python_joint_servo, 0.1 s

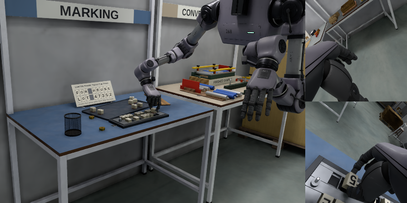R joints -23 51 106 85 -76 -93, 256 -394 57, 1 0 -100, -12 99 0, 14, tips 15 26 124, 22 65 125, 5 44 63, -12 43 56, -28 39 51. L joints -4 7 139 -9 -101 23, 380 330 260, 1 0 -100, -91 -42 -1, 96, tips 15 12 123, 26 -105 124, 5 -106 125, -16 -106 122, -40 -102 103. Torso joints 509. Base. Camera 1109 854 501, -54 -80 -26, -83 55 5
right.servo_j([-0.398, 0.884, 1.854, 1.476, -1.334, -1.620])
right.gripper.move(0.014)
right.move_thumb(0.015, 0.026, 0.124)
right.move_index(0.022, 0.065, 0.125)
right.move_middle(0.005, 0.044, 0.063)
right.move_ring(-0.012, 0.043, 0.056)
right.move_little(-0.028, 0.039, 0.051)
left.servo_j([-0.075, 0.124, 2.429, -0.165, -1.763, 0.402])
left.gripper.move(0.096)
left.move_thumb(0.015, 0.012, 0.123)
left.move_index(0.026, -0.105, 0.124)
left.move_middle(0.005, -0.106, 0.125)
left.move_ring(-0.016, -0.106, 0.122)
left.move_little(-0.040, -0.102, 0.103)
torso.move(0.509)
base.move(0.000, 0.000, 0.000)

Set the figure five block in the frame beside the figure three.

right.servo_j([-0.389, 0.869, 1.844, 1.464, -1.343, -1.623])
right.gripper.move(0.000)
right.move_thumb(0.017, 0.039, 0.121)
right.move_index(0.021, 0.053, 0.121)
right.move_little(-0.027, 0.039, 0.052)
left.servo_j([-0.075, 0.125, 2.429, -0.164, -1.763, 0.403])
